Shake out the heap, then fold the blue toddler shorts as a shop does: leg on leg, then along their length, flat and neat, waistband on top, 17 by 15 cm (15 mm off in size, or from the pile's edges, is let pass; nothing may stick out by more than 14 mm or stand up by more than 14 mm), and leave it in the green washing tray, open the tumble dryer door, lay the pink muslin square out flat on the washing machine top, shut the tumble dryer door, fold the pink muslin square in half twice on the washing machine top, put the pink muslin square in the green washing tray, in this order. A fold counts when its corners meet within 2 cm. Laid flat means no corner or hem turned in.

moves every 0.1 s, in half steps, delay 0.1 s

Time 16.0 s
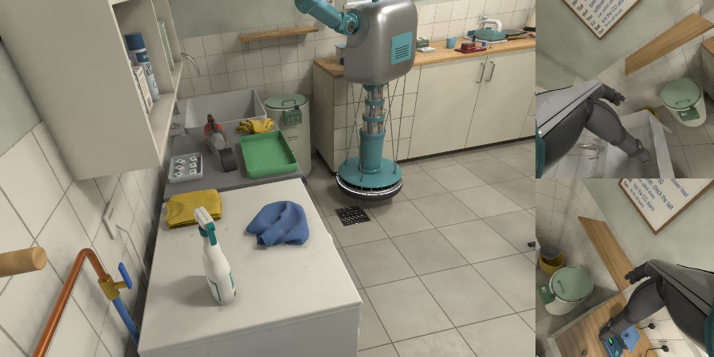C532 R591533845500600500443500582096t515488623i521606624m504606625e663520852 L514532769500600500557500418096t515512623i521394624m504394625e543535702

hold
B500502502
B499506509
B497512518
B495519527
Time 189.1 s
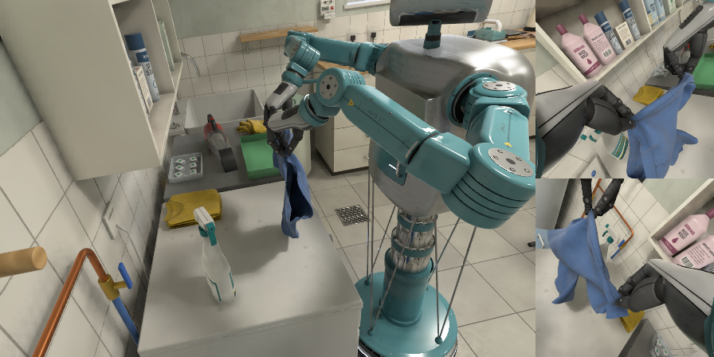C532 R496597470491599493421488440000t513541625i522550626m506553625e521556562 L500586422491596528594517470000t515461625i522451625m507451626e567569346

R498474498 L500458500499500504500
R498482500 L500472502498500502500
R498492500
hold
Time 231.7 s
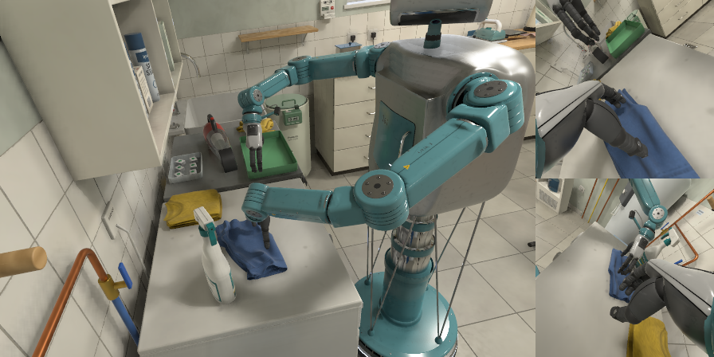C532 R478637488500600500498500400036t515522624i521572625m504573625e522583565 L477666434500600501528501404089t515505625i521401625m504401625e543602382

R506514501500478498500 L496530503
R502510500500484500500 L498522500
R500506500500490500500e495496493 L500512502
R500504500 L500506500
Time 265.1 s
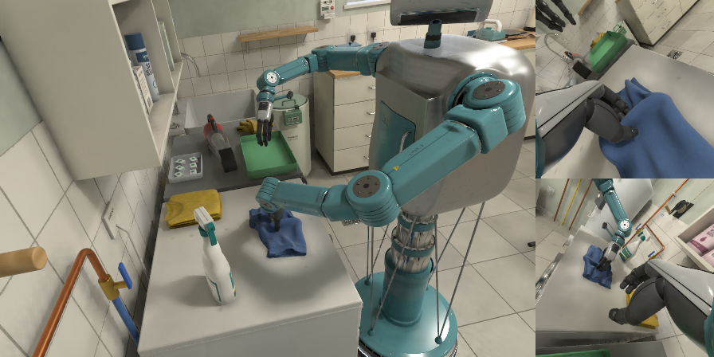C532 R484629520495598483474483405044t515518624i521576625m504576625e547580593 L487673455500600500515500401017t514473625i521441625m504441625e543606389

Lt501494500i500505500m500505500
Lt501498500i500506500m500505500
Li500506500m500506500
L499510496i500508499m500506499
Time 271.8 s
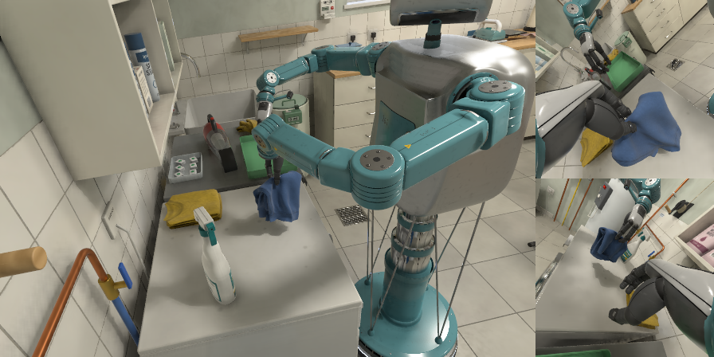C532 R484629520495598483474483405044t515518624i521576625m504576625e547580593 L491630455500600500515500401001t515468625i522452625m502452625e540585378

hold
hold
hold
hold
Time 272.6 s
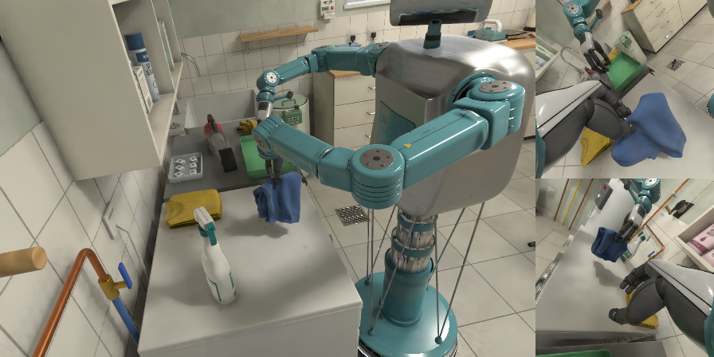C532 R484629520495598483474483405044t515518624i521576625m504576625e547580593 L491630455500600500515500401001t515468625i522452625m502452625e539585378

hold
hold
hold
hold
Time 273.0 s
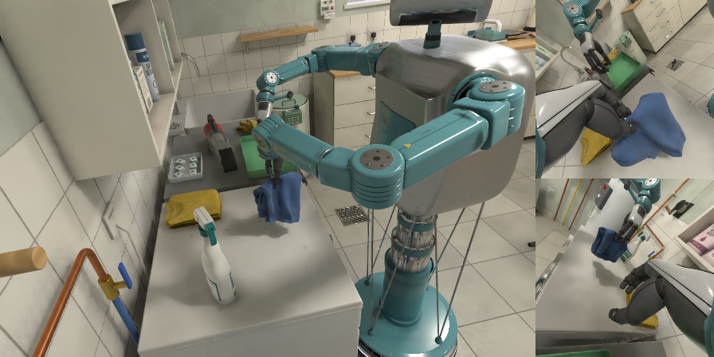C532 R484629520495598483474483405044t515518624i521576625m504576625e547580593 L491630455500600500515500401001t515468625i522452625m502452625e539585378

B500496500
B499487500
B497474500
B495462500
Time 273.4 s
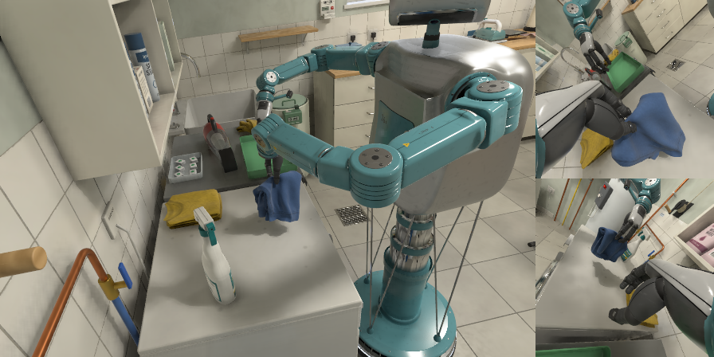C532 R484629524495599484474483405044t515518624i521576625m504576625e547580598 L491630460500600501515501401001t515468625i522452625m502452625e539585383

B494452500
B494444501
B494439501
B493437501
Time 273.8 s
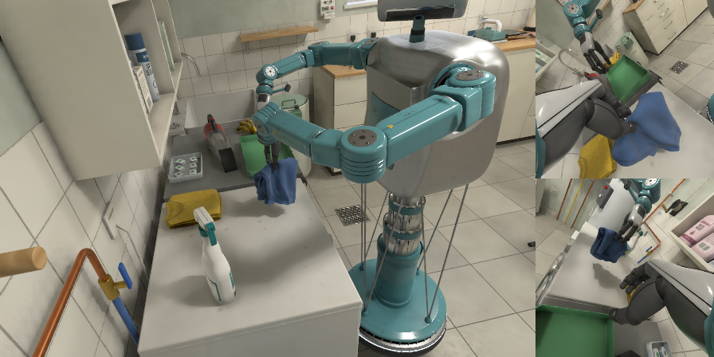C532 R482629548495598483474483405044t515518624i521576625m504576625e545580622 L490630484500600500515501401001t515468625i522452625m502452625e538585406

B493438500
B494442500
B494448500
B495457501
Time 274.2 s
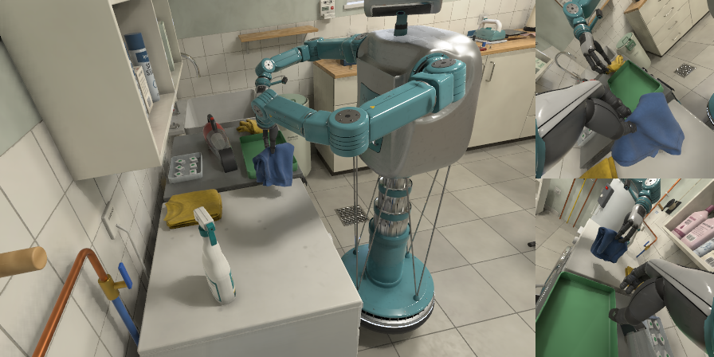C532 R481630575496598483474482405044t515518624i521576625m504576625e544580647 L488630510500600500515500401001t515468625i522452625m502452625e537585432

B497467501
B498479500
hold
hold
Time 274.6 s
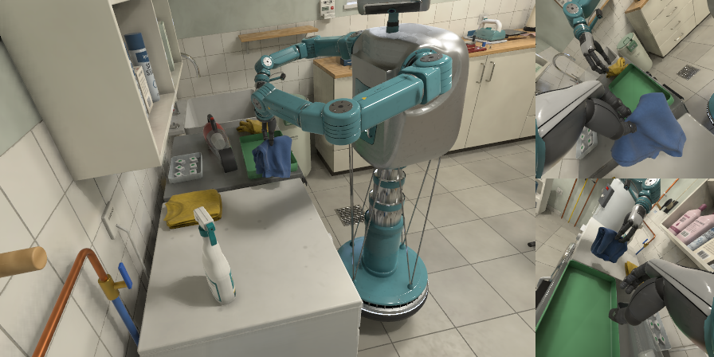C532 R480630585496598483474482405044t515518624i521576625m504576625e543580658 L488630520500600500515500401001t515468625i522452625m502452625e536585442

hold
hold
hold
hold
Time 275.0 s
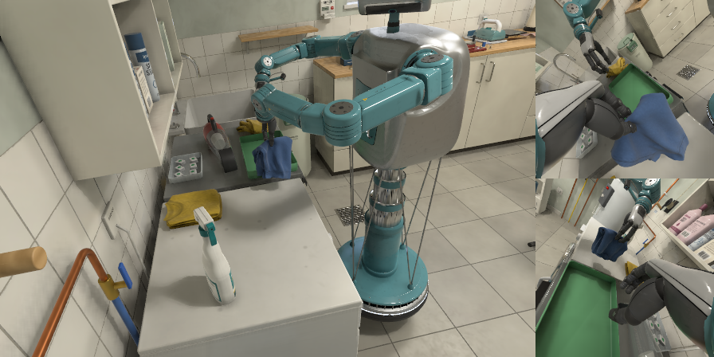C532 R480630584496598483474483405044t515518624i521576625m504576625e543580657 L488630519500600500515500401001t515468625i522452625m502452625e536585442

hold
hold
hold
hold
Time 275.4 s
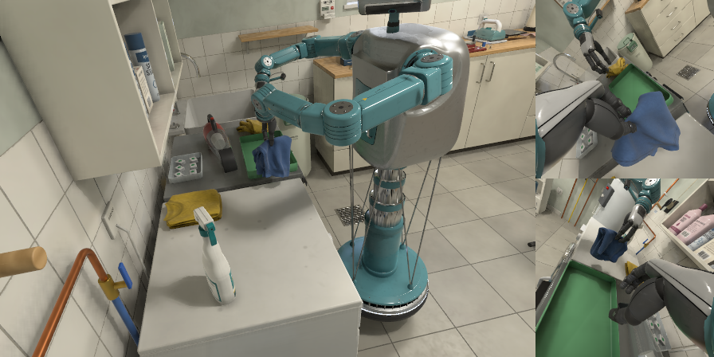C532 R480629584496598483474483405044t515518624i521576625m504576625e543580657 L488630519500600500515500401001t515468625i522452625m502452625e536585442

hold
L500500498
L500500498 B500499500
L501500496 B500498500
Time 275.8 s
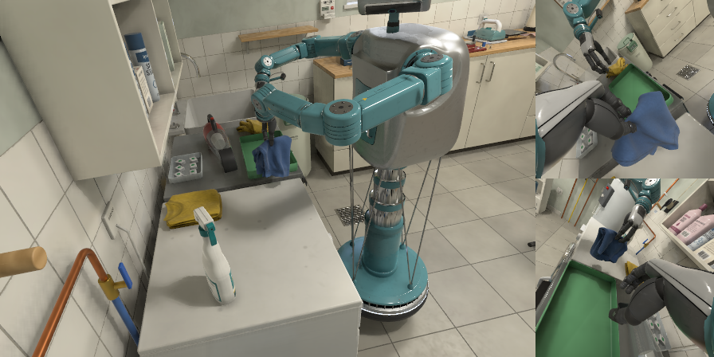C532 R480629584495598483474483405044t515518624i521576625m504576625e543580657 L488630519500600500515500401001t515468625i522452625m502452625e536585442

L501498494 B500497500
L501498492 B500497500
L501500492 B500496500
L503500490 B500495500
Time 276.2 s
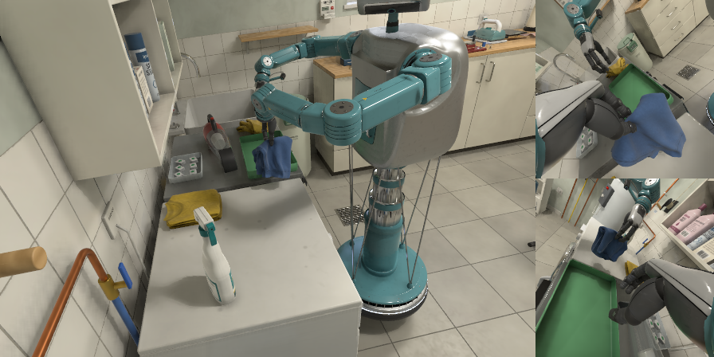C532 R480629585495598483474483405044t515518624i521576625m504576625e543580659 L488630519500600500515500401001t515468625i522452625m502452625e537585442

L503500490 B500494500
L502500488 B500494500
L502500486 B500493500
L502500484 B500492500
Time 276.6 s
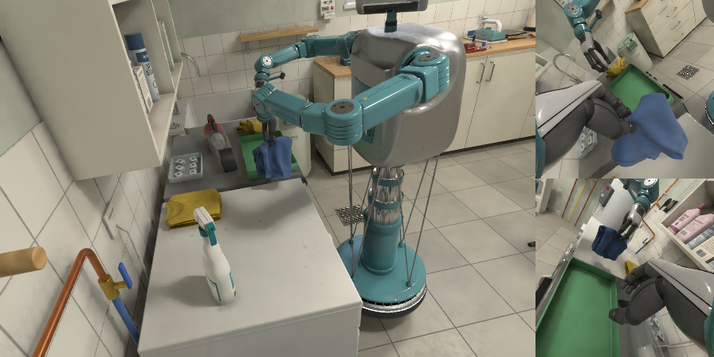C532 R480629588496598483474483405044t515518624i521576625m504576625e543580661 L488630519500600500515500401001t515468625i522452625m502452625e538585443

L502498484 B500492500
L504498483 B500491500
L504500481 B500490500
L503500479 B500490500
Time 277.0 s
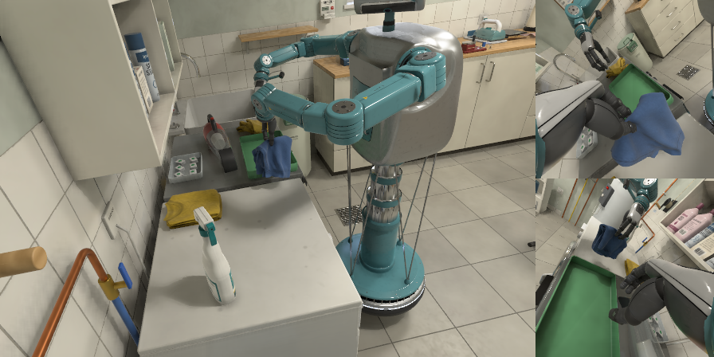C532 R479629592495598483474483405044t515518624i521576625m504576625e542580665 L488630519500600500515500401001t515468625i522452625m502452625e539586444

L503500479 B500489500
L505500477 B500488501
L505500475 B500488501
L505498475 B500488500
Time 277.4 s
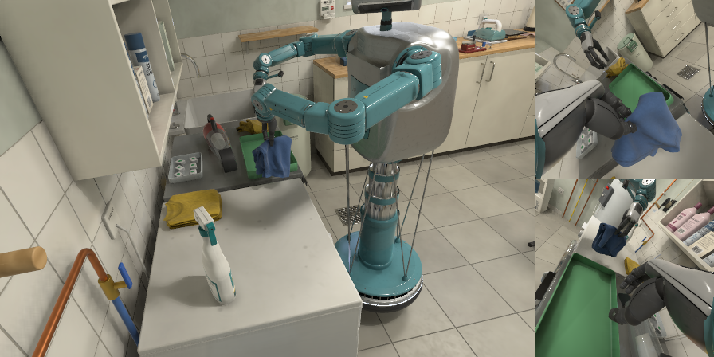C532 R478629597496598483474483405044t515518624i521576625m504576625e541580670 L488630519500600500516500401001t515468625i522451625m502452625e540586446

L504500473 B500487500
L504500473 B500486500
L504500471 B500486500
L504500471 B500486500
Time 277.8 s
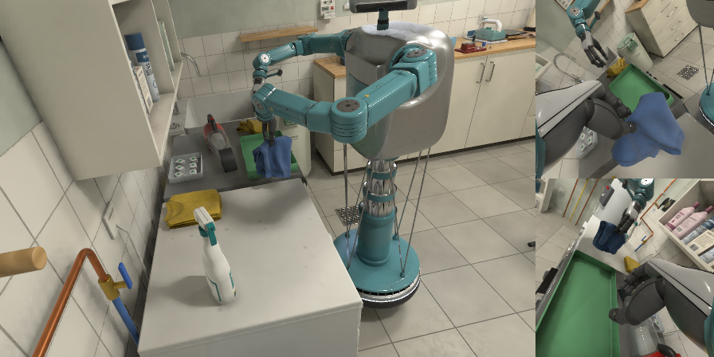C532 R477629603496598483474483405044t515518624i521576625m504576625e540580676 L488630519500600500516500401001t515468625i522451625m502452625e542586448

L506500469 B500485500
L506498469e514492482 B500485500
L504498469 B500485500
L504500469 B500484500
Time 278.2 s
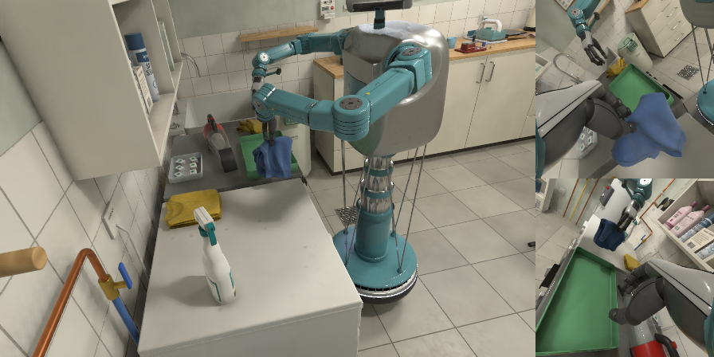C532 R476629609495598483474483405044t515518624i521576625m504576625e539580682 L488630519499600500515500401001t515468625i522451625m502452625e544585450

L506502467 B500484501
L506500467 B501483501
L506498467 B501483500
L506500467 B500483500
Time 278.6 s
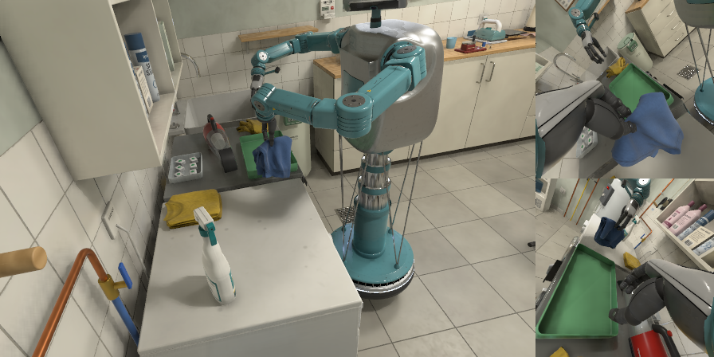C532 R475629616496598483474483405044t515518624i521576625m504576625e537580689 L488630519500600500516500401001t515468625i522451625m502452625e546585454

L506500467 B500483500
L507500465 B500483500
L505500465 B500483500
L505500465 B500483500
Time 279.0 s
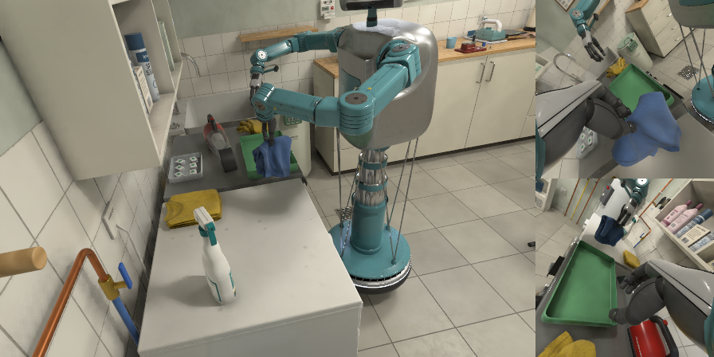C532 R473629623496598483474483405044t515518624i521576625m504576625e536580697 L488630519500600500516500401001t515468625i522451625m502452625e549586458

L507498465 B500482500
L507498465 B500482500
L505500465 B500483501
L505500465 B500483501
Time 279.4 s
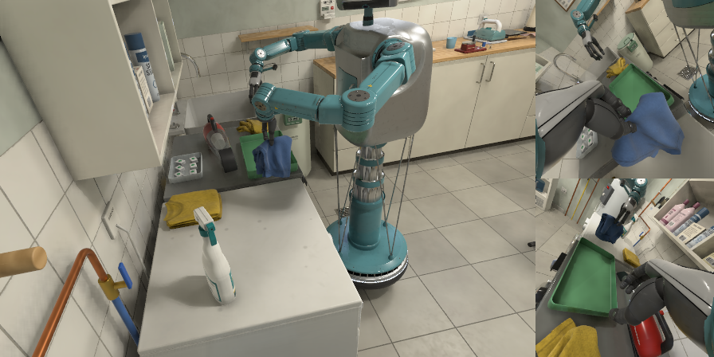C532 R472629631496598483474482405044t515518624i521576625m504576625e535580704 L488630520500600500516500401001t515468625i522451625m502452625e551585462

L505500463e513492488 B500483500
L505500465e515490488 B500483500
L506500467 B500483500
L508500467 B500483500
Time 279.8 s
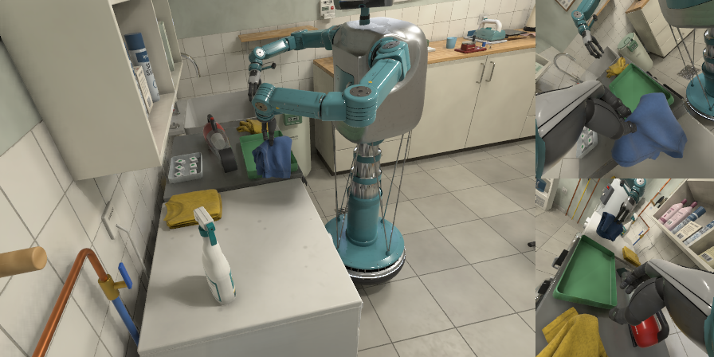C532 R471629638496598483474483405044t515518624i521576625m504576625e533580712 L488630519500600500516501401001t515468625i522451625m502452625e553584467

L505500465 B500483500
L504498467 B500483500
L506500467 B500483500
L506500469500502500500 B500484500
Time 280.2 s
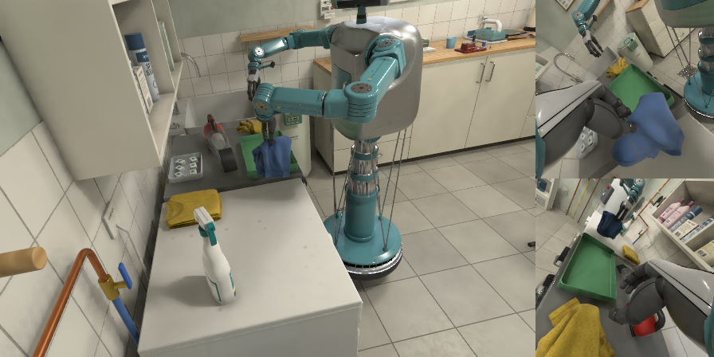C532 R469629645496598483474483405044t515518624i521576625m504576625e532580719 L488630520500600500516500401001t515468625i522451625m502452625e555584473

L506500469 B500485501
L506500469 B500485501
L506500469 B500485500
L504498471 B500485500
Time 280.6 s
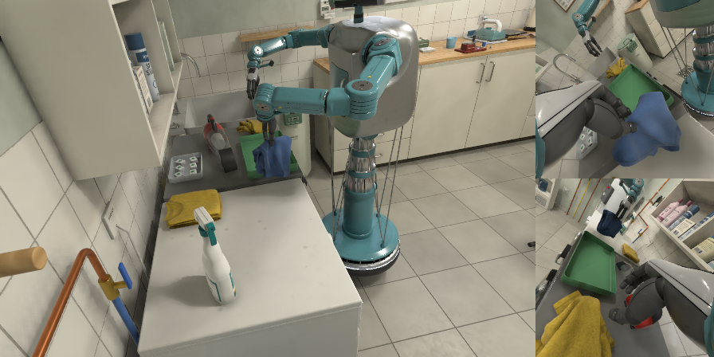C532 R468629652496598483474483405044t515518624i521576625m504576625e531580725 L488630519500600501515501401001t515468625i522451625m502452625e557584478

L504498473 B500486500
L504500471 B500487500
L504500473 B500487500
L504500473 B500487500
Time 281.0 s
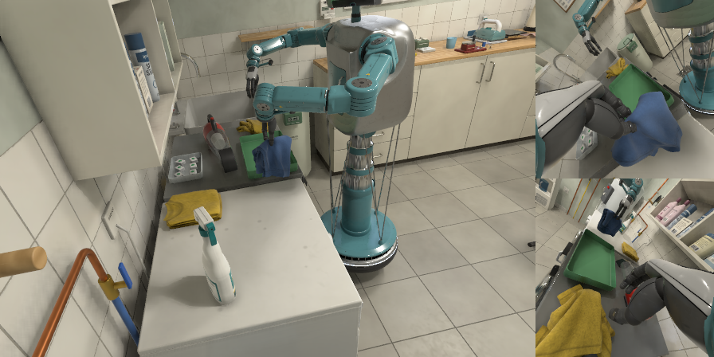C532 R467629658496598483474483405044t515518624i521576625m504576625e530580731 L488630519500600501515501401001t515468625i522451625m502452625e557584483

L503500477 B500488500
L503500477 B500489500
L505500477 B500489500
L505500479 B500490500
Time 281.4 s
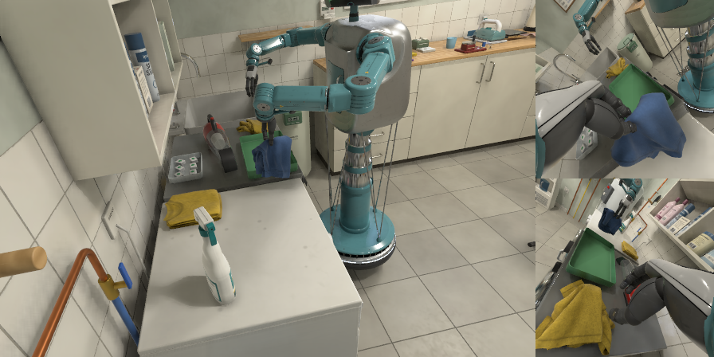C532 R466629663496598483474483405044t515518624i521576625m504576625e529580736 L488630520500600501515501401001t515468625i522451625m502452625e558583487

L504498481 B500490500
L502498482 B500491500
L502500484 B500492501
L502500486 B500492501
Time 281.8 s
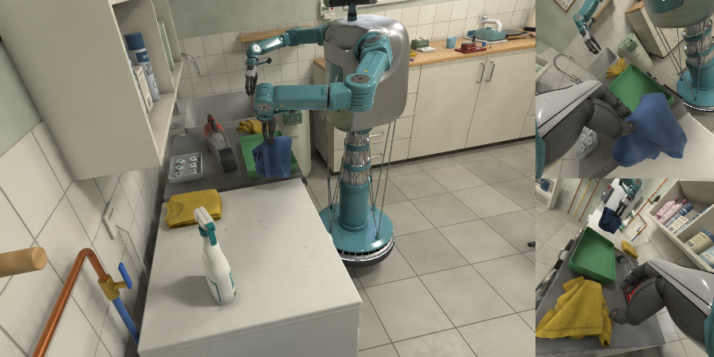C532 R466629667496598483474483405044t515518624i521576625m504576625e528580740 L488630520500600501515501401001t515468625i522451625m502452625e558583490

L504500485 B500493500
L502500488 B500494500
L502500488 B500494500
L500500488 B500495500
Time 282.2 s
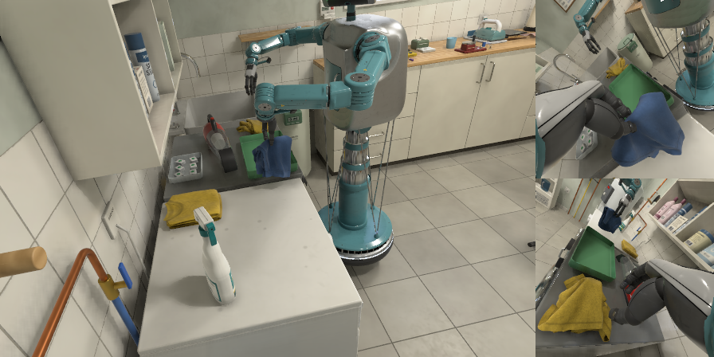C532 R465629669496598483475483405044t515518624i521576625m504576625e528580743 L488630520500600501515501401001t515468625i522451625m502452625e558583493

L501500492 B501496500
L501500494 B501496500
L501500494
L501498496 B499498500
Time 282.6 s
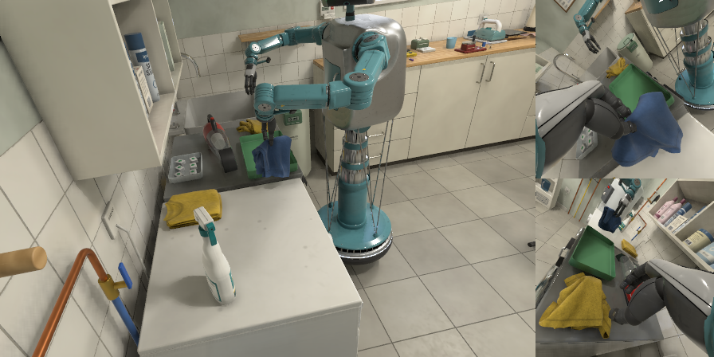C532 R465630671496598483475483405044t515518624i521576625m504576625e527580744 L487630520500600501515501401001t515468625i522451625m502452625e558583494

hold
hold
hold
hold
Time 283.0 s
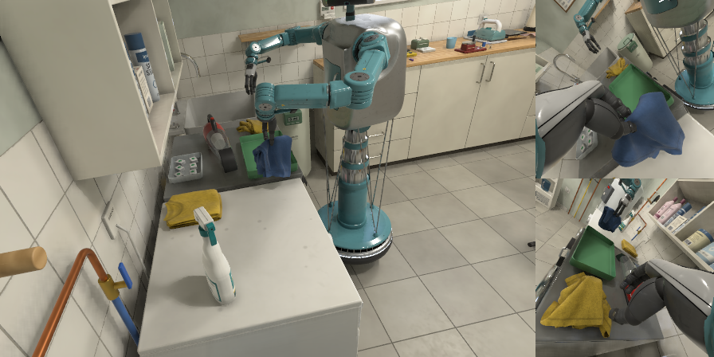C532 R465629671496598483475483405044t515518624i521576625m504576625e527580745 L488630520500600500515501401001t515468625i522451625m502452625e558583495

hold
L500500500
hold
hold
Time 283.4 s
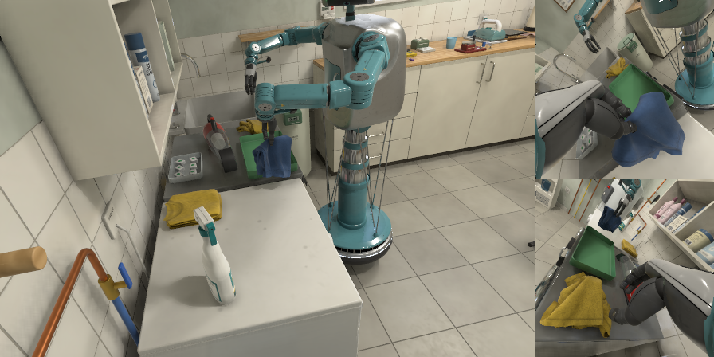C532 R465629671496598483475483405044t515518624i521576625m504576625e527580745 L488630520500600500515501401001t515468625i522451625m502452625e558583495

hold
hold
hold
hold
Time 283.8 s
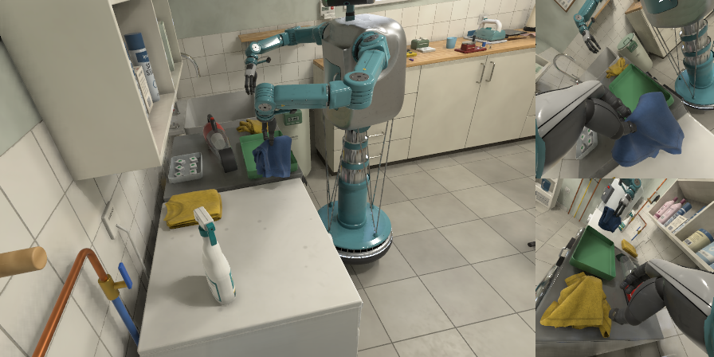C532 R465629671496598483475483405044t515518624i521576625m504576625e527580745 L488630520500600500515501401001t515468625i522451625m502452625e558583495

hold
hold
hold
hold
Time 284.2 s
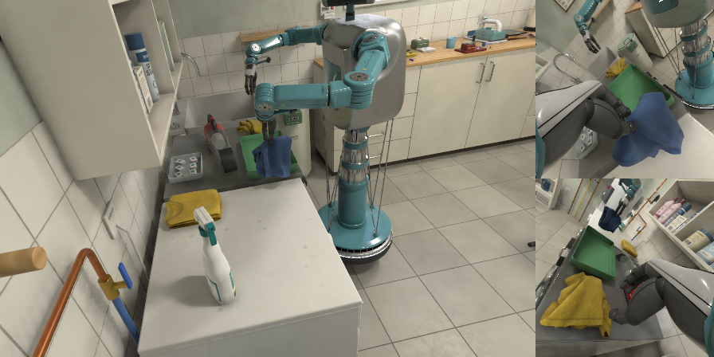C532 R465629671496598483475483405044t515518624i521576625m504576625e527580745 L488630520500600500515501401001t515468625i522451625m502452625e558583495

L500504502498500500500
L499510506496500501500
L499516510494500499500
L500520514494500499500
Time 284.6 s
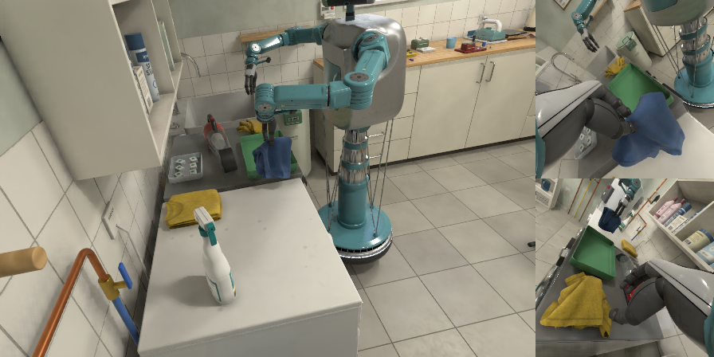C532 R465629671496598483475483405044t515518624i521576625m504576625e527580745 L488632521500600498515498401001t515468625i522451625m502452625e558584495

L498526518492498497500
L499528520490498497500
L497530523488500498500
L499530524488500498500
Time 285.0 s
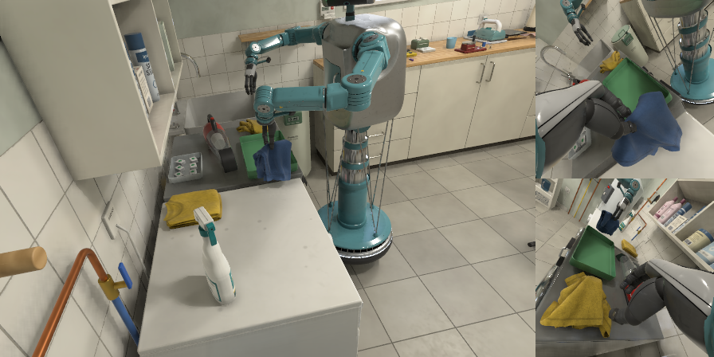C532 R465629671496598483475483405044t515518624i521576625m504576625e527580745 L487638524502600491516490402001t515468625i522451625m502452625e557585496

L499528524488498500500
L497528525488498500500
L498526527486500498500
L498526529483500496500
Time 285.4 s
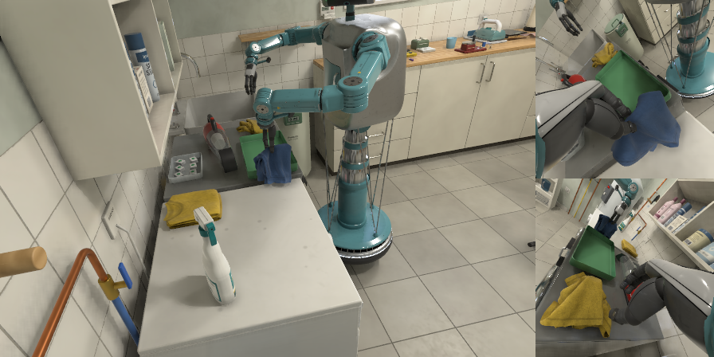C532 R465629671496598483475483405044t515518624i521576625m504576625e527580745 L487644529503598481516481403001t515468625i522451625m502452625e554587497

L496524531483500496500
L496524533482500498500t504464484
L496522533482500498500
L498522533481500496500
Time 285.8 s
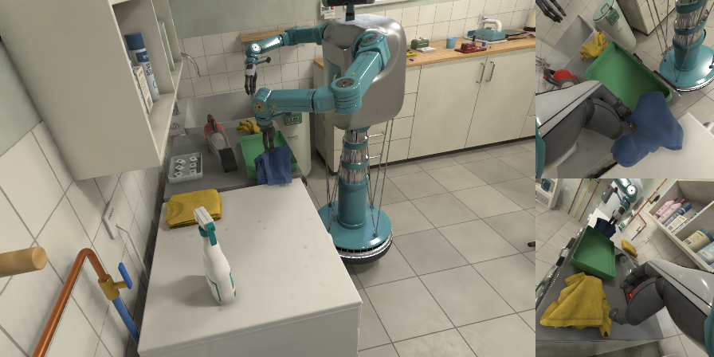C532 R465629671496598483475483405044t515518624i521576625m504576625e527580745 L487649535505595468516468407001t515468625i522452625m502452625e549588500

L496522533481500496500
L494520533481500496500e465500525
L495518535481500496500
L495516535482500498500
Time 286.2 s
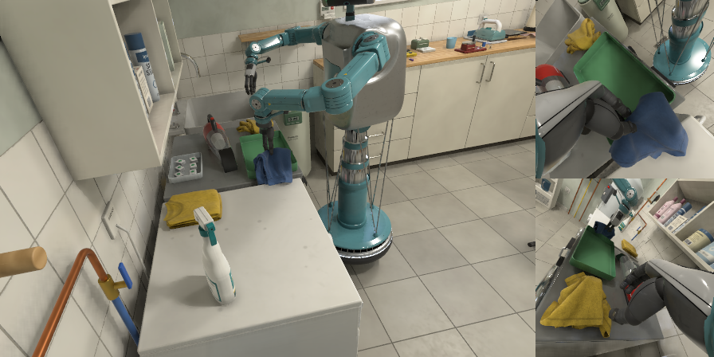C532 R465629671496598483475483405044t515518624i521576625m504576625e527580745 L486653542508589456515455412001t515468625i522452625m502452625e542589506

L497518535482500498500
L495518535481500496500
L495516535481500496500
L493514537484500498500
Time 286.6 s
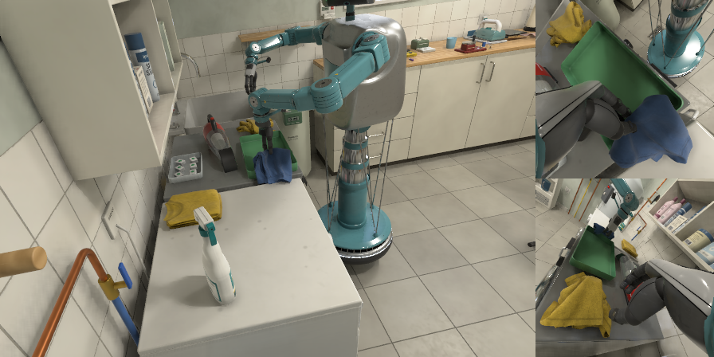C532 R465629671496598483475483405044t515518624i521576625m504576625e527580745 L485656549510582444514443419001t515468625i522452625m502453625e535590513

L493514537484500498500
L493512535484500498500
L494510533486500498500
L496508529488500498500
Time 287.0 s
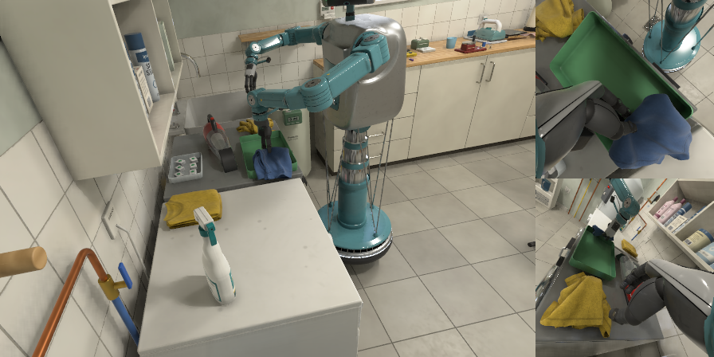C532 R465629671496598483475483405044t515518624i521576625m504576625e527580745 L483659556511575435513434426001t515468625i522452625m502453625e529592521

L497508523492500499500
L498506516494500499500
hold
hold
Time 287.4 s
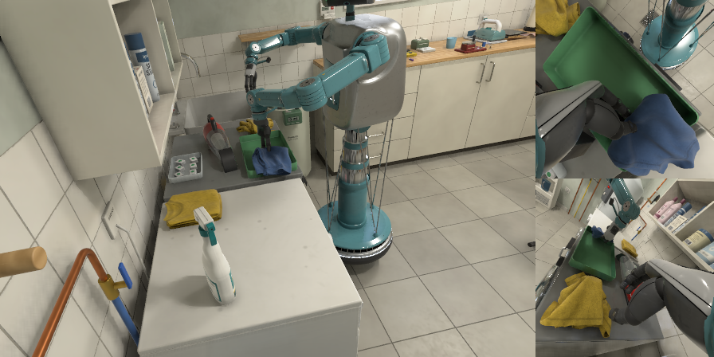C532 R465629671496598483475483405044t515518624i521576625m504576625e527580745 L483660559512572432512430429001t515468625i522452625m502453625e526593526

hold
hold
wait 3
L499500504498500500500
L497500510
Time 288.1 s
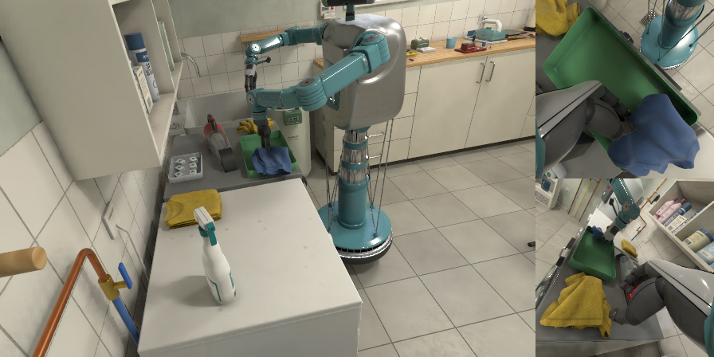C532 R465629671496598483475483405044t515518624i521576625m504576625e527580745 L483660559512572431512430429001t515468625i522452625m502453625e526593526

L496502519496500499500
L497502523494500499500
L496504527492500499500
L496506529490500497500
